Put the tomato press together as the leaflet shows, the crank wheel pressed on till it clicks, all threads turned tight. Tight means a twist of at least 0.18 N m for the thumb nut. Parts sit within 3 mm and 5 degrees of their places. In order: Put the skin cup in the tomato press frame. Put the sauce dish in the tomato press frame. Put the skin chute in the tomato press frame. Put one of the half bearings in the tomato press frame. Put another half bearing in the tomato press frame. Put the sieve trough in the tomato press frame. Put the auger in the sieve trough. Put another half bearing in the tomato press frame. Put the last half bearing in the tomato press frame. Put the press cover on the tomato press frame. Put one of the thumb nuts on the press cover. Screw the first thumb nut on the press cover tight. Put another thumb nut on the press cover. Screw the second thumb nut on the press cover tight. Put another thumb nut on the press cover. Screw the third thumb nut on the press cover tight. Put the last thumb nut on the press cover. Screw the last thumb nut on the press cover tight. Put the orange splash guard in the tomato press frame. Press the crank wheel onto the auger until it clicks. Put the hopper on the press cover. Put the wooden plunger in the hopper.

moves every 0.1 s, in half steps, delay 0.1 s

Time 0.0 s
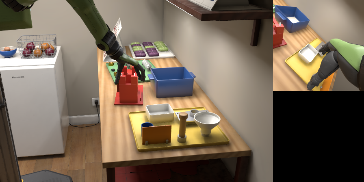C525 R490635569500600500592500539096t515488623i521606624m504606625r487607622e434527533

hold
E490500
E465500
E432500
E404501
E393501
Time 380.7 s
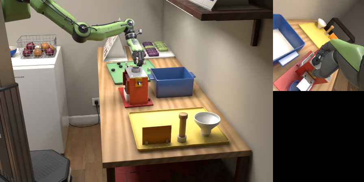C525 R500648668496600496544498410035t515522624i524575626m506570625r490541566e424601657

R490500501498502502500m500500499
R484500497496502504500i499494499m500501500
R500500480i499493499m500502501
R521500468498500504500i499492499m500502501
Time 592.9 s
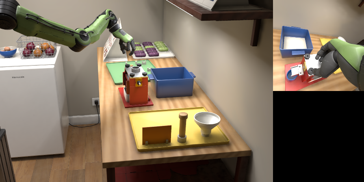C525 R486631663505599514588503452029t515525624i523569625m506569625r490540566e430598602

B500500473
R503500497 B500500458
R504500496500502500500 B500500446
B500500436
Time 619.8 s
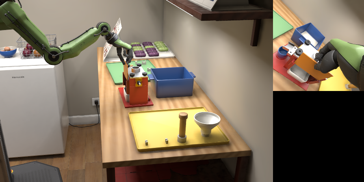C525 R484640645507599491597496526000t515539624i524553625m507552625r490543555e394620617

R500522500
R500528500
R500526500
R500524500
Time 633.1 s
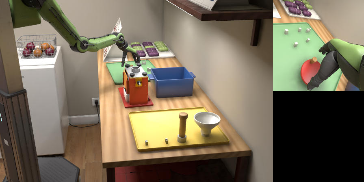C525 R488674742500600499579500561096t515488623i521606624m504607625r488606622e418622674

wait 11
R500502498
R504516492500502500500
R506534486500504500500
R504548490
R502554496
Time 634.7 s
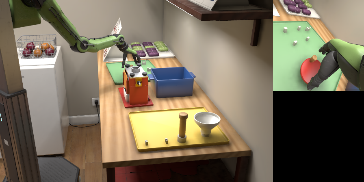C525 R488679740500600500580500560096t515488623i521606624m504607625r488606622e418622673

R500546500
R498532500500500500500
R498516500
hold
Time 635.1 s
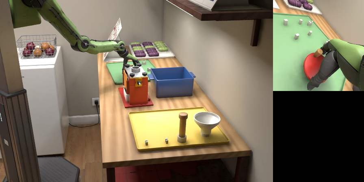C525 R488687740500600500580500560096t515488623i521606624m504607625r488606622e419621675

hold
hold
Rt500510501i500492501m500495500r500495500
hold
Rt500508501i500493501m500494500
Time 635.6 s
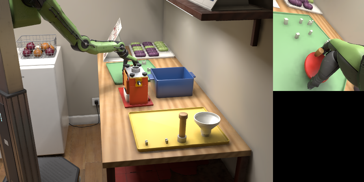C525 R488688740500600500580500560093t515494624i521600625m504603625r488602622e419621675

Rt500501500i500499500m500494500r499496500
Rt500506501i500496501m500499500r499494500
Rt500521502i500489502m500496501r500493500
Rt501534500i499482502m500493501r500496500
Rt501534500i499482502m500491501r500496500
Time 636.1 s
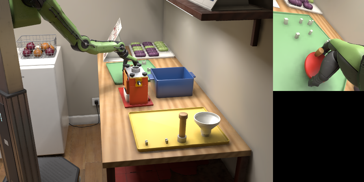C525 R488688740500600500580500560090t515496624i521599625m504601625r487597622e419621675

R500494500t501531500
R500480502t500528500i499483502
R498462502t500530500i499482502r501495501
R492442504t500532500i499481502
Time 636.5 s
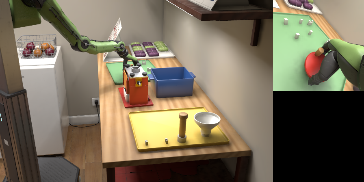C525 R488684740500600500580500560088t516497624i521599625m504601625r487597621e418621674

R484428508500498500500t500533499
R470418511502498502500m500490500
R460412509502498502500i499480502
R452410503502498502500t499533499
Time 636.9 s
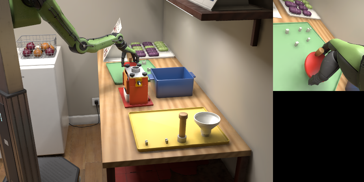C525 R484670742499600501579500561088t516497624i521599625m504601625r487597622e415624672

R446410496502498502500i500481502
R442414488502498504500t499530500i500482502m501491501r501496500
R444420484502498504500
R449430482
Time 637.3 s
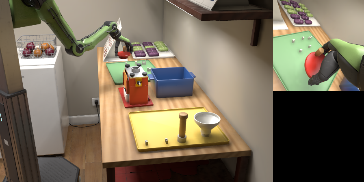C525 R472649739497600503578500562088t515497624i522599625m504601625r487597622e410627670

R459448483502498502500t500533499i499481502r501495501
R476474491
Rt500534499i499480502m500490500
R500500502
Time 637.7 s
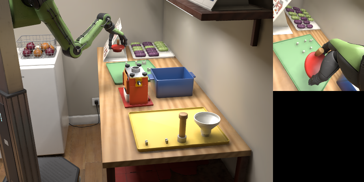C525 R466643737497600504578500563088t515497624i522599625m504601625r487597622e407628670

hold
hold
hold
R498498500
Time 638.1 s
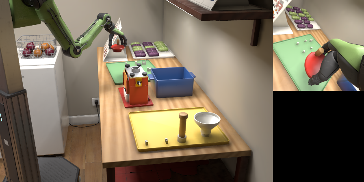C525 R466643737497600504578500563088t515497624i522599625m504601625r487597622e408628670

R498498500
Rt500533500i499481502r500496500
hold
hold
Rt500535499i499480502r501495501 B500500501
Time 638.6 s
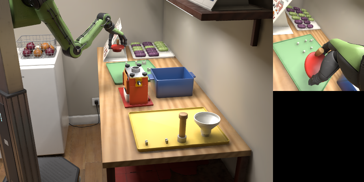C525 R466643737496600504578500563088t515497624i521599625m504601625r487597622e407628670

Rt500537498i499479501m501489500r501494501 B500500505
Rt500538498i499478502 B500500512
Rt500537498r501495500 B500500521
Rt500536499i499479502m500490501 B500500529
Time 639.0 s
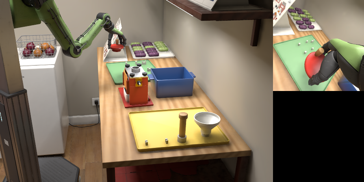C525 R464643741496600504576500565088t515497624i522599625m504601625r487597622e407628672

R498498502 B500500536
B500500543
Rt500537498m500489500r501494501 B500500549
R500500502t501539497i498477501 B500500555
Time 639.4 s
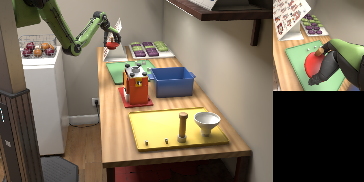C525 R453642756496600503567500574088t515497624i522599625m504601625r487597622e405628681

Rm501488500 B500500561
Rt501538498 B500500567
Rt500536499i499479502m501490501r501495500 B500500571
Rt500532500i499482502m500491501 B500500575
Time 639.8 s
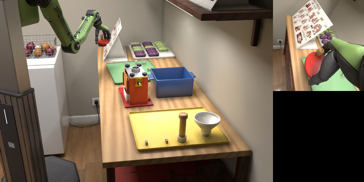C525 R432643777495600502552500586088t515497624i521598625m504601625r487597622e400628694

R498498499t500531500i499483502r500496500 B500500578
Rt500532499i499482502r500495501 B500500581
Rt500534499i499481502 B500500584
R497498501 B500500587
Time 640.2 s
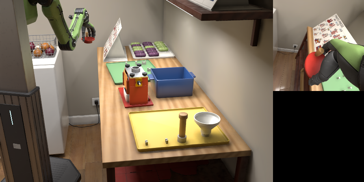C525 R402643796495600501530501595088t515497624i521599625m504601626r487597622e390628708

Rt500531500i499482502m501491500r501496500 B501500587
R497500500500500500500t500529500 B501500587
Rt500528500i499483502m501492500 B500500587
B500500586
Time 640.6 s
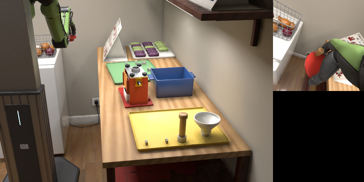C525 R360643810495600499502501600088t515497624i521599625m504601625r487597622e376628721

R500498497t500527500i499484502 B500500583
Rt500526501 B500500581
Rt500525501i499485502 B500500578
Rm500493501 B500500575
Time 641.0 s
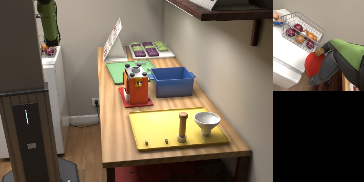C525 R329643812495600498481501598089t515496624i521599625m504601625r487597622e361628728

Rt500527501i499485502 B500500570
Rt500530500i499483502m500492500r501495501 B500500565
Rt500533500i499482502m501491500 B500500559
R502498499t500535499i499480502m501490500 B500500553
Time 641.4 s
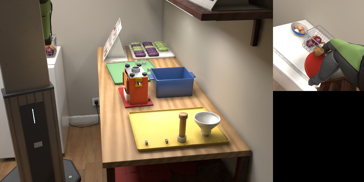C525 R297643807495600497461501592088t515497624i521599625m504601625r487597622e347628732

Rt500534499 B500500548
Rt500533499i498481501m500491500r501496500 B500500541
Ri498481502 B500500534
Rt500532500i499482502 B500500526
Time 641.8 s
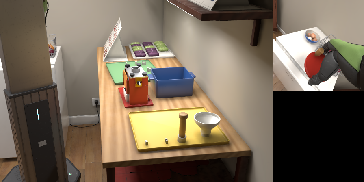C525 R281643801496600497451501587088t515497624i521599625m504601625r487597622e338628733

Rt500530500i499483502m501492501 B500500519
R502498500t500527501i499484502 B500500511
Rt500530500i499482502r501495501 B500500503
Rt500532500i499481502m500491501 B496500494
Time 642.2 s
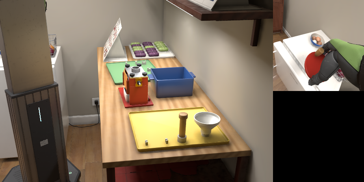C525 R277642800496600497448501586089t515496624i521599625m505601626r487597622e336628733

R502500500500500500500t501535499i499480502m500490500 B489500485
B481500475
B474501466
R505494495 B467501457
